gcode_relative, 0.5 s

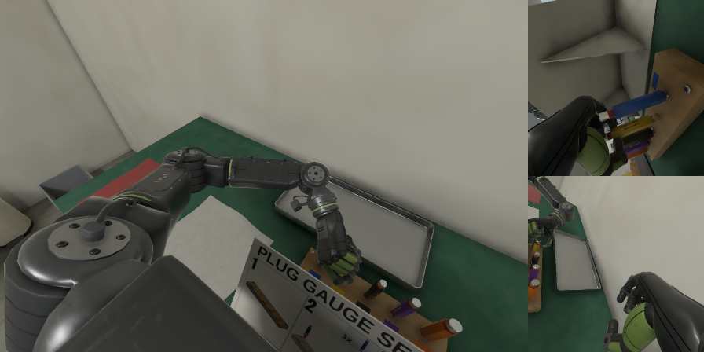R 433 -342 305, 11 14 -98, 63 76 18, 17, tips 17 24 106, 17 69 107, 6 43 74, -10 40 66, -22 39 59. L 342 -13 105, 8 -88 -46, 100 9 1, 5, tips 18 -33 106, 18 -60 108, 7 -45 62, -10 -43 56, -22 -42 51. Base. Camera 87 46 582, 55 41 -73, 60 -80 0

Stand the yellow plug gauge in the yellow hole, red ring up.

T2 G91 G1 X-0.5 Y1.5 Z-10.1 A0.0 B0.0 C0.0 S0.0
T2 M100 (index) 0.1 1.2 0.0
